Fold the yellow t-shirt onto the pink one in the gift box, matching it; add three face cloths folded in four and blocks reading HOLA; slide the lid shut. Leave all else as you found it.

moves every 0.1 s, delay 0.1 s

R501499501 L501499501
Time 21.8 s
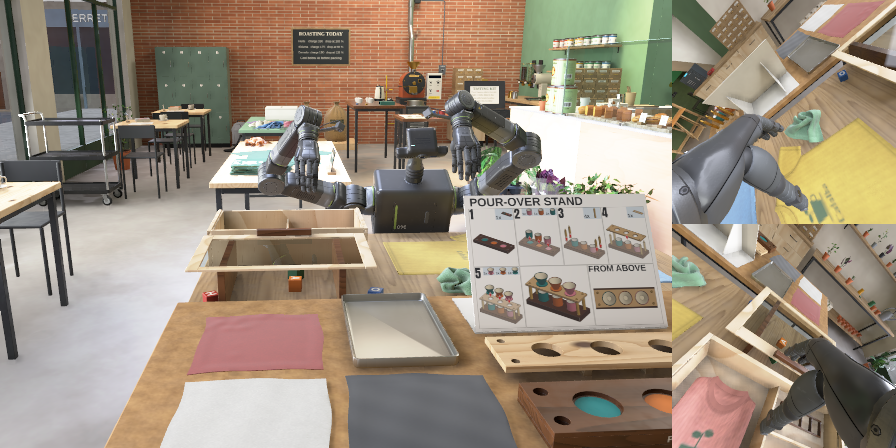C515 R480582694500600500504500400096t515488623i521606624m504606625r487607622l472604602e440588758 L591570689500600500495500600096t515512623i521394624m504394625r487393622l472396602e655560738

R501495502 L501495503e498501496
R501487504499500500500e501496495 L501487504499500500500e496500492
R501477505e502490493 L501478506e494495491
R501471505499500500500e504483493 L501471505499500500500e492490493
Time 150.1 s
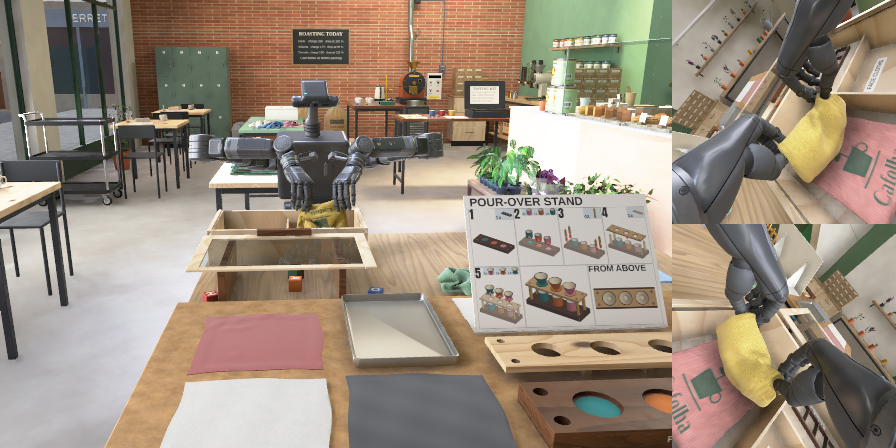C515 R471606717501599483554485417000t519542623i522557627m508551626r488547621l473549609e379562762 L503606720500599483547515587000t515450620i523440626m504452622r487452622l472449609e582563789

R499510514504499501500 L499510514504501500500
R499510513503499501500 L499511514504501500500
R499510513503499500500 L499511514504501500500
R499511514504499500500 L499510513503500500500
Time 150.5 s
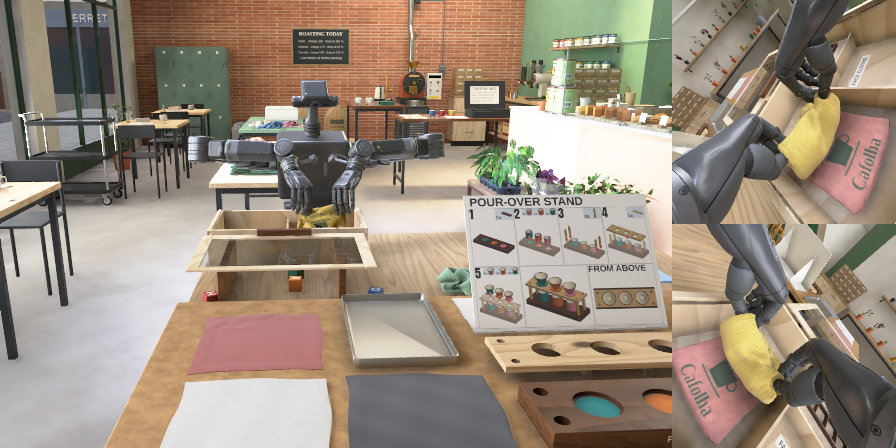C515 R471611723501599488555490417000t519542623i522557627m508551626r488547621l473549609e378564762 L502611726500599489548510587000t515450620i523440627m504452622r487452622l472449609e584564790

R499510514504499500500 L499510513503501500500
R499510514504499500500 L499510513503501500500
R499509512503499500500 L499509513504501500500
R499508511503499500500 L499508511
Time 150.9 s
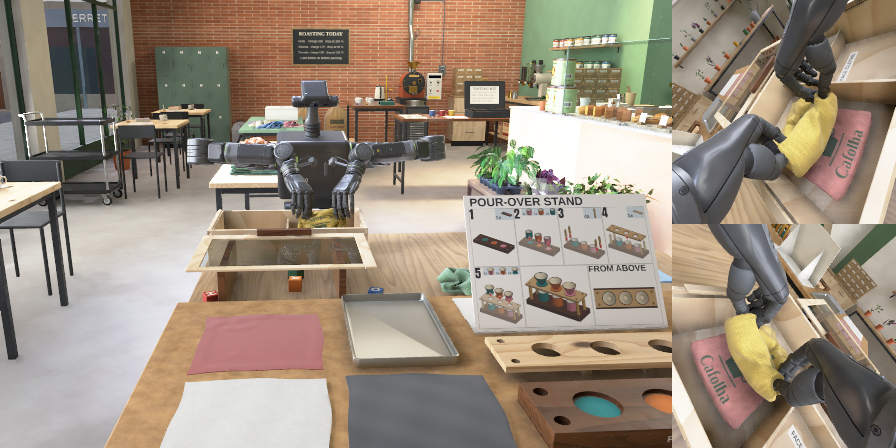C515 R471615728501600492556493417000t519542623i522557627m508551626r488547621l473549609e377566762 L502615730500600493549506587000t515450620i523440627m504452622r487452622l472449609e585566791

R499506509 L499506509502500500500
R499504506502500500500 L499504507502500500500
R500502504
R500500502 L500500501
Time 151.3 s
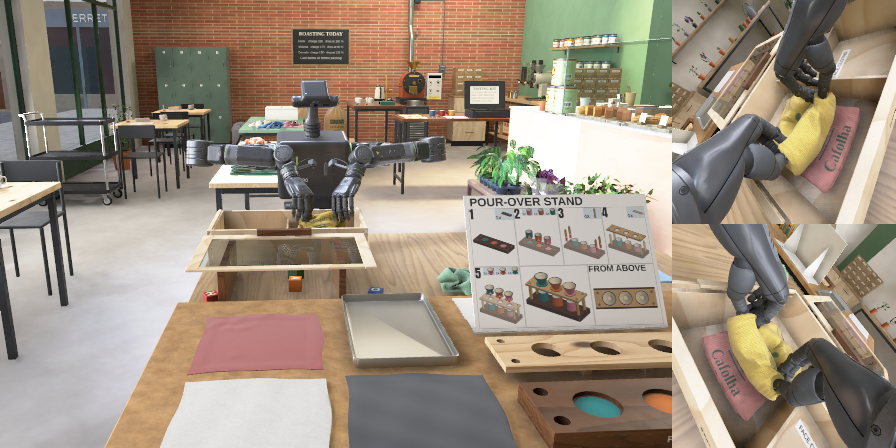C515 R470617730501600495556495417000t519542623i522557627m508551626r488547621l473549609e377567762 L501617733500600495549504587000t515450620i523440627m504452622r487452622l472449609e585566791

hold
L500499501
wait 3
R500499502 L500499502499500500500
R500499504498499500500 L500499504498501500500
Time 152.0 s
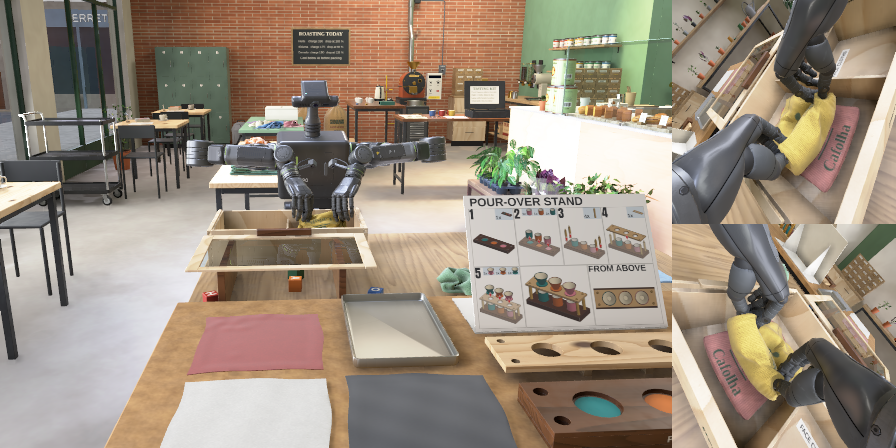C515 R470617730501600495556496417000t519542623i522557627m508551626r488547621l473549609e377567762 L502617733500600495549504587000t515450620i523440627m504452622r487452622l472449609e585566791

R499499506e498496502 L500499506498501500500
R499499507497500500500 L499499508497500500500
R499499507497500500500 L499499508497500500500
R499501508497500500500 L500501508497500499500
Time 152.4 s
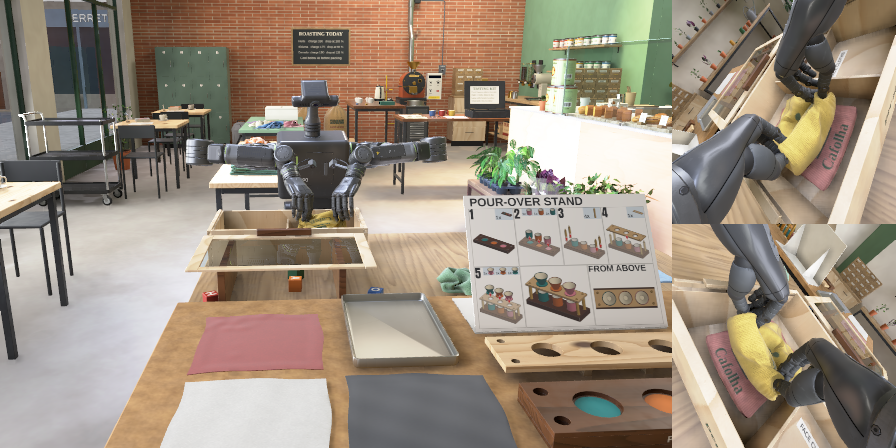C515 R470617732501600491556492418000t519542623i522557627m508551626r488547621l473549609e376566763 L501617735500600491549508587000t515450620i523440627m504452622r487452622l472449609e586567792

R499500507 L500501507
R499500508498500501500 L499501508498500500500
R499500507498500500500 L499500508498500500500
R499501508498499500500 L500500508497500500500
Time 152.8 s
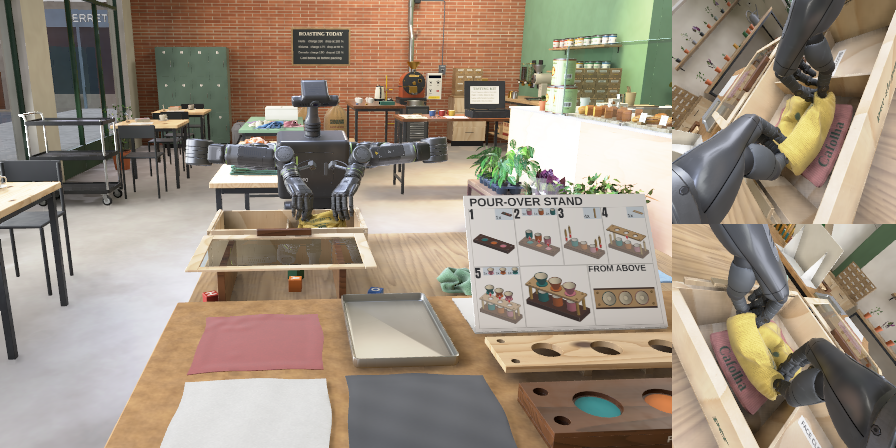C515 R470617735500599488557490418000t519542623i522557627m508551626r488547621l473549609e376566763 L501618737501599488550510586000t515450620i523440627m504452622r487452622l472449609e587567793

R499501507498500500500 L500501507
R499501507498500500500 L500501507498500500500
R499501507498500500500 L500501507e502499502
R499502507 L500502507498500500500e502499502
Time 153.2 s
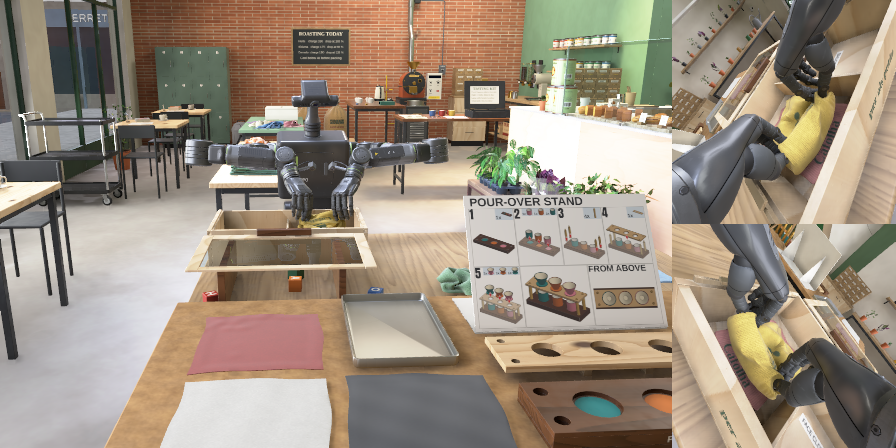C515 R470618737501599486557488418000t519542623i522557627m508551626r488547621l473549609e376567763 L501618739501599486549512586000t515450620i523440627m504452622r487452622l472449609e588568794

R499502507499500500500 L499502507
R499502506498500500500 L499502506498500500500
R499502506 L500502506
R499503506 L500503506
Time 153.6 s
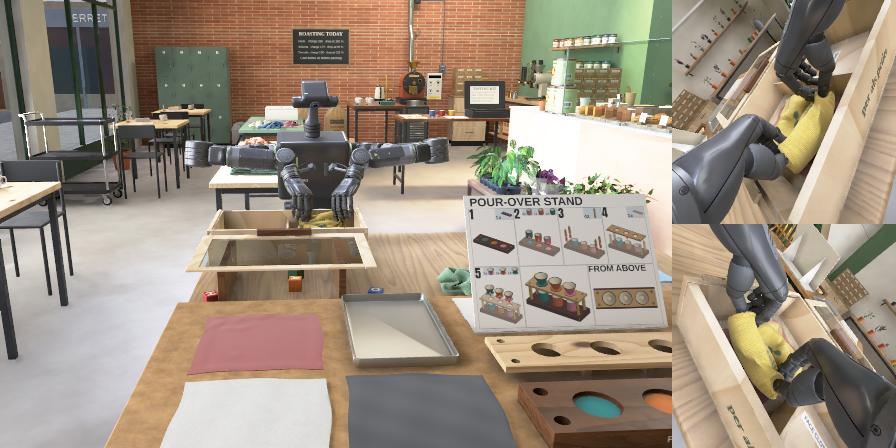C515 R469619739501599484557486419000t519542623i522557627m508551626r488547621l473549609e375568763 L501619742501599483550514586000t515450620i523440627m504452622r487452622l472449609e589568794

R499503506499500500500 L500503506499500500500
R499503505 L500503505
R499503504 L500503504
R499501502
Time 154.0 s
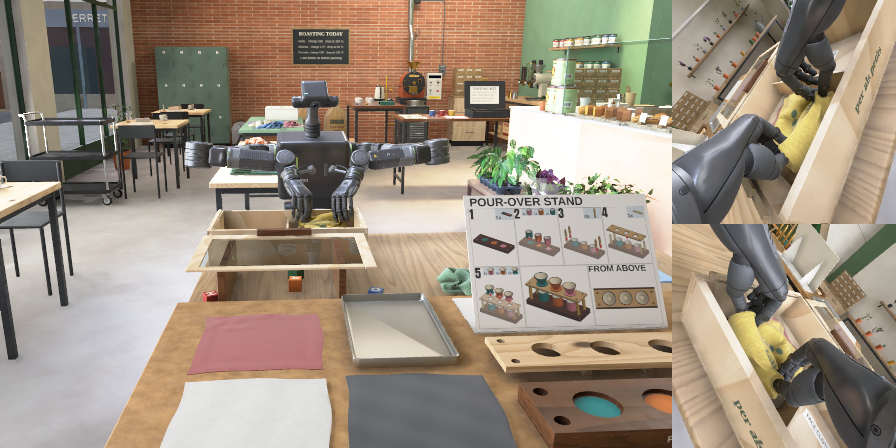C515 R469621741501598483557485419000t519542623i522557627m508551626r488547621l473549609e375569762 L501621743501598482550515586000t515450620i523440627m504452622r487452622l472449609e589569795

hold
hold
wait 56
Rt502535480i497474488m497488493l499500501 Lt505474484i496527488r500499500
Rt500521490i498485493m496497497r499507501l498507501 Lt503488493i497516493m500497500r500493500l499494501
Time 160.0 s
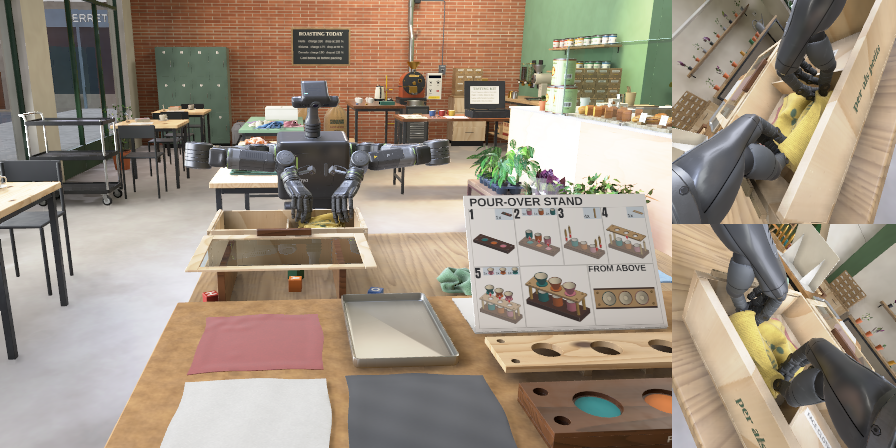C515 R469621741501598483557485419000t519542623i522557627m508551626r488547621l473549609e375569762 L501621744501598483550515586000t515450620i523440627m504452622r487451622l472449609e589570795

Rt497497499i499504499m497509499r500514501l498514501 Lt500512503i498500498m500487502r500484500l499488501
Rt496483501i499511498m499514499r500518501l500521500 Lt500526505i498491499m500484503r500481500l500482500
Rt497479502i500512499m499515500r501513500l501516500 Lt500529505i498490499m500486503
Rt498481502i500510499m499514501r500509499 Lt500522503m500489502r500492500
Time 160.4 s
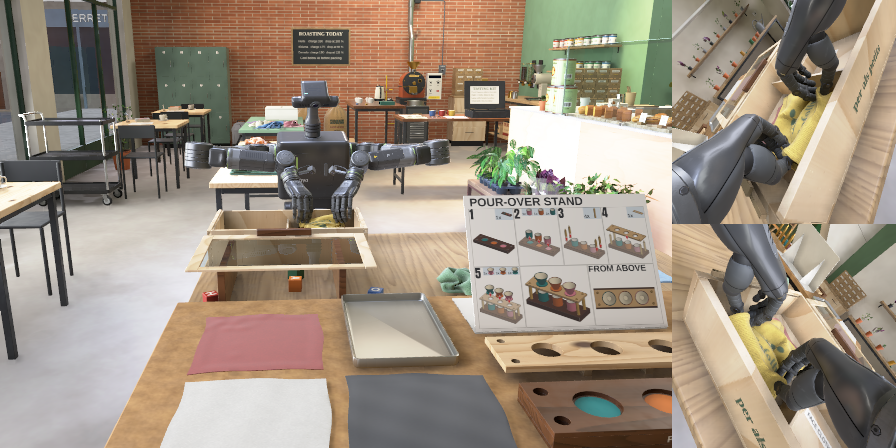C515 R469621741501599483557485419019t515530624i521566625m505562624r487564622l471568610e375569762 L501621744501598483550515586019t515470624i521434625m504437625r487433622l471432609e589570795

Rt500493501i500504500m499508501r500506499l501503499 Lt500507500i500497500l501496500
Rt500499500m500503501r500504500 Lm500496500
Rt500502500i500499500 Lt500498499
Rl500501500 Lt500499500
Rt500501500i500499500 Lt500499500
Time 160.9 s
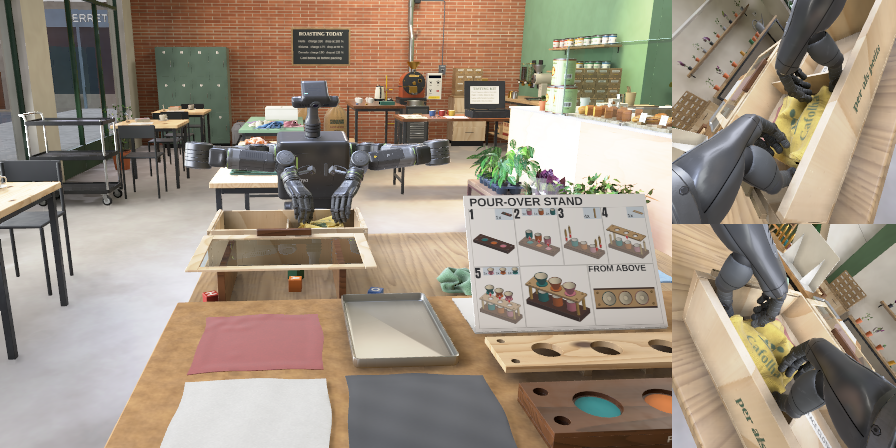C515 R469621741501599483557485419030t515524624i521569625m504569626r488570622l472572609e375569762 L501621744501598483550515586030t515476624i521431625m504431625r487430622l472428609e589570795

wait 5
R499493501501500500500 L500493501501500500500
R499486501502500500500 L501486501502500500500
R498478500503500500500 L502478500503500500500
R498474499504500500500 L502474500504500500500
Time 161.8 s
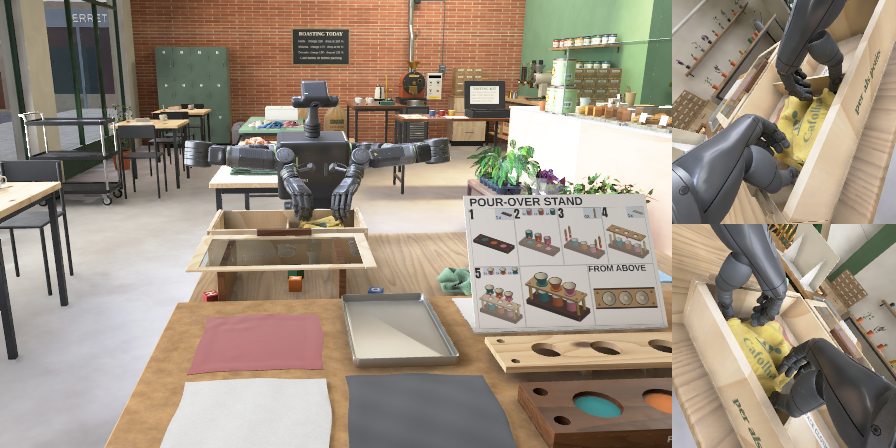C515 R468617741501599485557487419030t515524624i521569625m504569626r488570622l472572609e375566763 L502617744501599485549513586030t515476624i521431625m504431625r487430622l472428609e589567796

R498472498504500500500 L502472499505500500500
R498472497504501500500e499483505 L502472498504500500500e498482504
R497474495504501500500e501484505 L503473494504500500500
R497474491504502500500 L504474491504499500500
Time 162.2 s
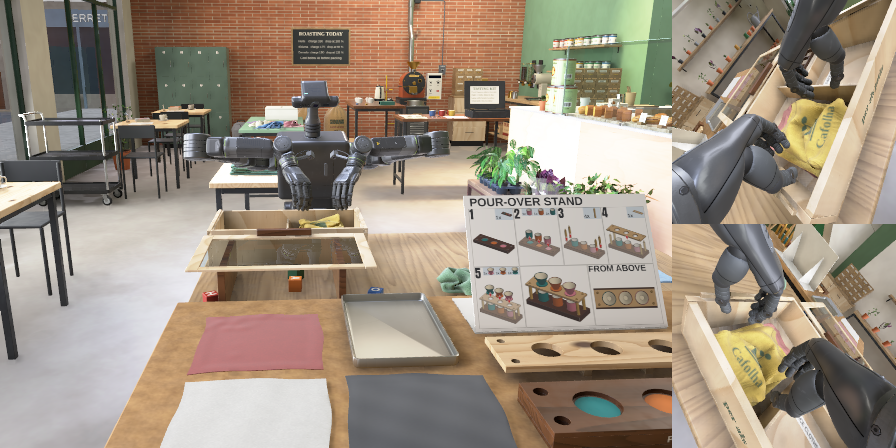C515 R467605739500600491556493417030t515524624i521569625m504569626r488570622l472572609e374560766 L503605742500600492549507587030t515476624i521431625m504431625r487430622l472428609e589560797

R497476487504503500500 L504476486504498500500
R497476482504504500500 L504476482503497500500
R496478479503504500500 L504478478503497500500
R496479476502504500500 L505479475503497500500
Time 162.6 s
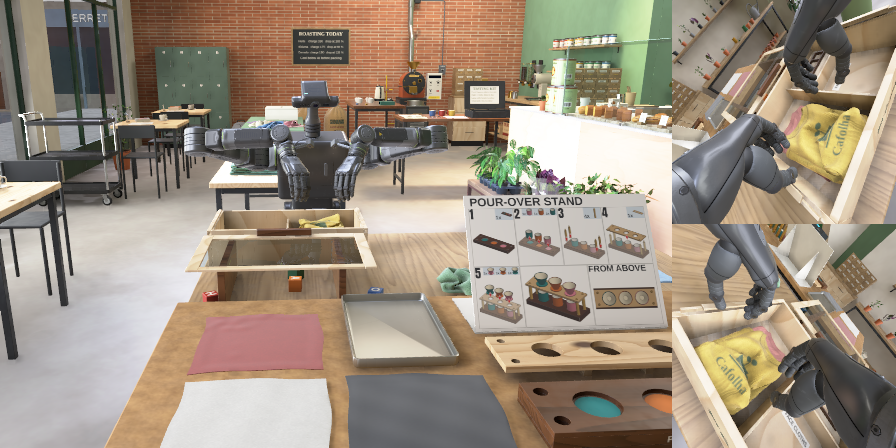C515 R466598733500600496552497415030t515524624i521569625m504569626r488570622l472572609e375557766 L505598736501600496546503589030t515476624i521431625m504431625r487430622l472428609e586557795

R496481473502505500500 L505480471502496500500
R497482470502506500500 L505482468502496500500
R497485470502506500500 L504485469501496500500e485494488
R497487473501505500500 L504488471501496500500e487495490
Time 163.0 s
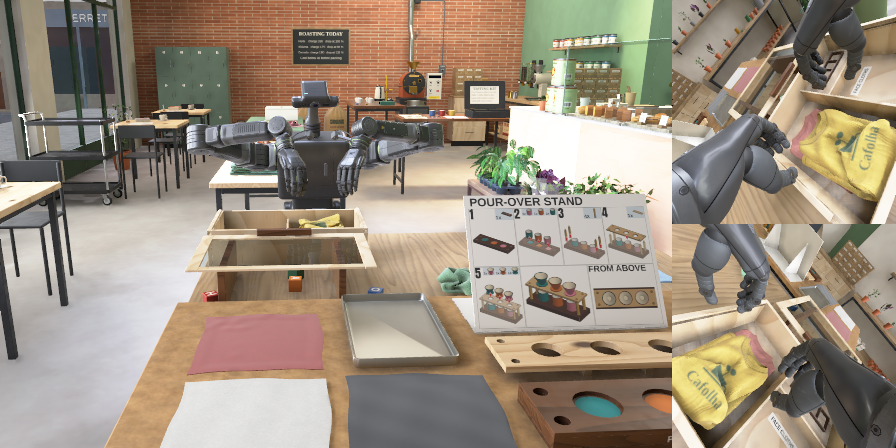C515 R465591721500600500546500411030t515524624i521569625m504569626r488570622l472572609e378555765 L507591724500600500542500591030t515476624i521431625m504431625r487430622l472428609e581555791

R497491479500504500500 L504491478500497500500e488496491
R498494485500503500500 L503494484500498500500e491498493
R499497492 L501497492
R500497498499501500500 L500497497499499500500
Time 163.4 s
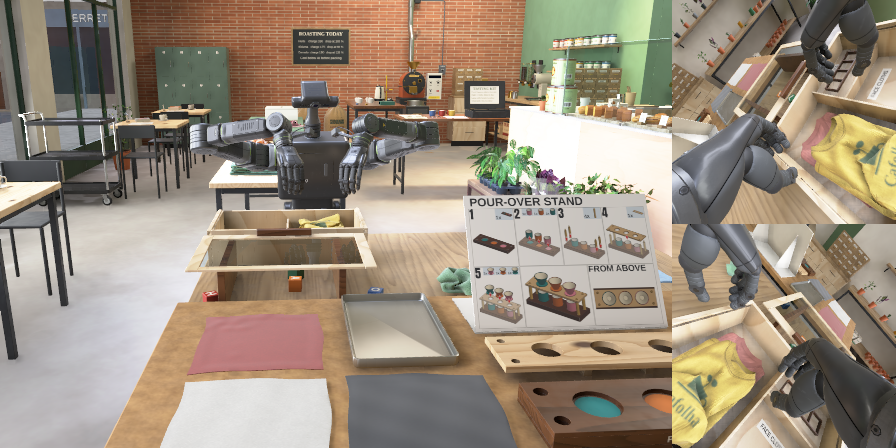C515 R464589714500600500542500409030t515524624i521569625m504569626r488570622l472572609e381554764 L508588716500600500539500592030t515476624i521431625m504431625r487430622l472428609e577554788

hold
hold
hold
R502505501500499500500 L498505500500501500500
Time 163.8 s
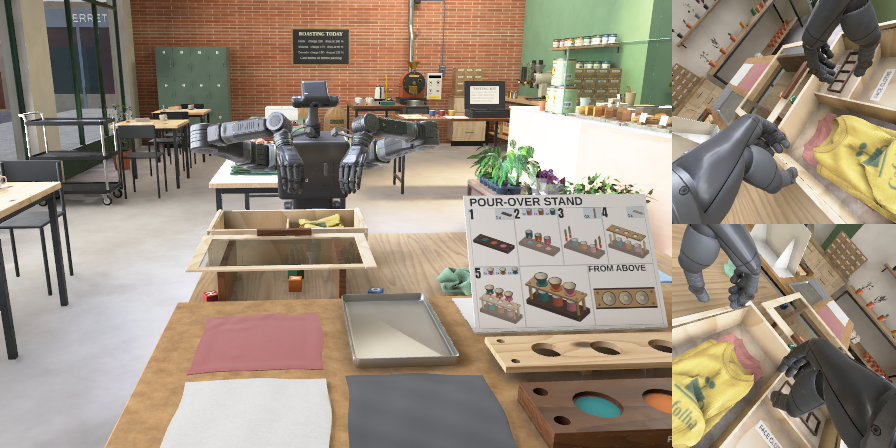C515 R464588714500600499541500409030t515524624i521569625m504569626r488570622l472572609e381554764 L508588716500600500539500592030t515476624i521431625m504431625r487430622l472428609e577554788

R504511500500497500500 L495511500500502500500
R506518500500496500500 L492518499500503500500
R507522500500495500500 L490522498500503500500
R508527501500495500500 L489526498500503500500
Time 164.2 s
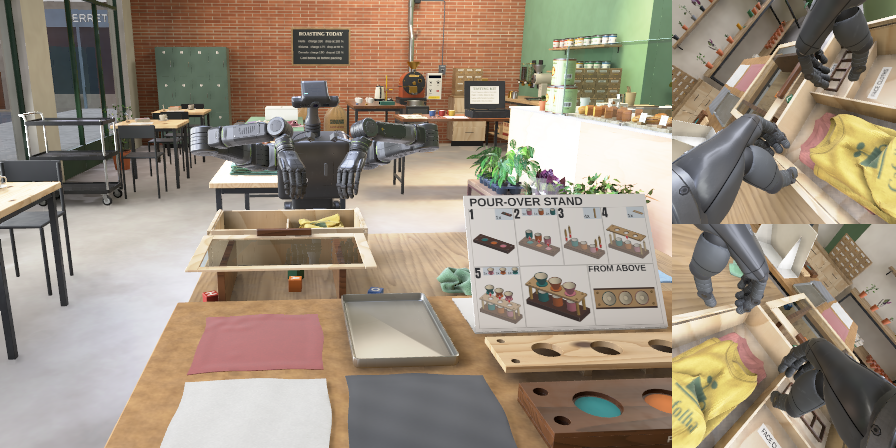C515 R467595714500600500546500411030t515524624i521569625m504569626r488570622l472572609e381557762 L505595715500600500542500591030t515476624i521431625m504431625r487430622l472428609e577557786

R508529501500494500500 L489529498500503500500
R507530501500495499500e501513496 L491530498500503500500
R505529500500496499500 L493530498500503501500
R504529500500497500500 L495530499
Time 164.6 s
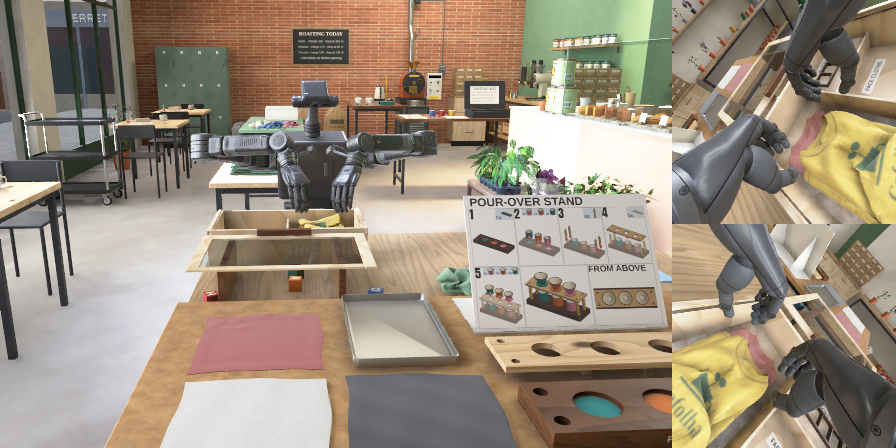C515 R470608714500600500552500415030t515524624i521569625m504569626r488570622l472572609e381562761 L501608714500600500546500589030t515476624i521431625m504431625r487430622l472428609e576562783

R503531501 L496531500
R502531501500499500500 L497531501e499513496
R500531501 L499530501e499510497
R499528501 L500528501
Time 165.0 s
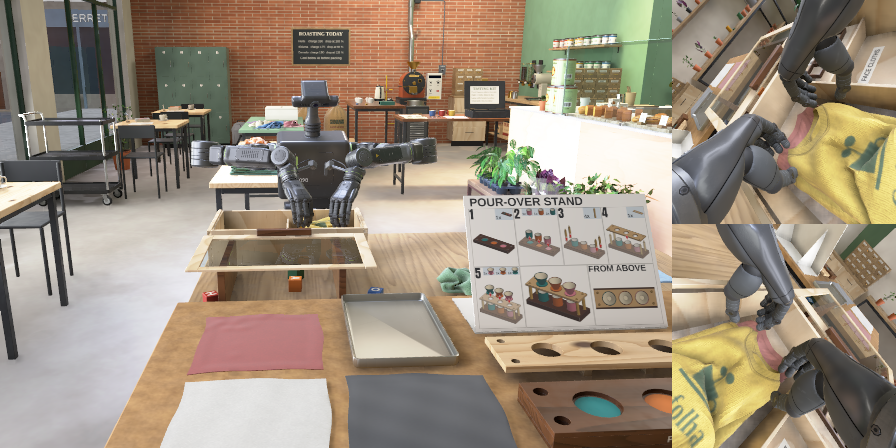C515 R470620714500600500553500415030t515524624i521569625m504569626r488570622l472572609e382569759 L500619714500600500546500589030t515476624i521431625m504431625r487430622l472428609e576567782

R500524501 L500524501
R500518501 L500519501
R500513501 L500513501
R500506501 L500506501
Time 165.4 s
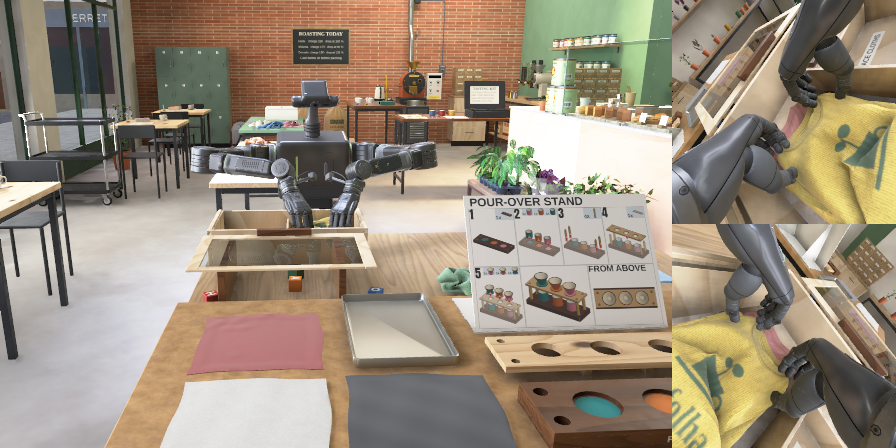C515 R470628714500600500553500415030t515524624i521569625m504569626r488570622l472572609e381573759 L500628714500600500546500589030t515476624i521431625m504431625r487430622l472428609e576571782

hold
hold
L500499501
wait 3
L500499501
R500500501 L500500501
R500501501 L500501501
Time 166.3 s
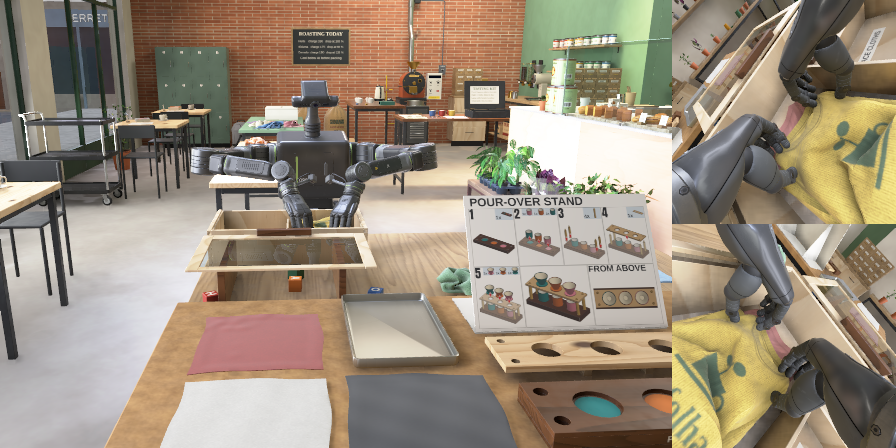C515 R470628714500600500553500415030t515524624i521569625m504569626r488570622l472572609e381573759 L500628714500600500546500589030t515476624i521431625m504431625r487430622l472428609e576572782

R500502501 L500502501
R500502501
R500502501 L500502501
R500502501 L500502501
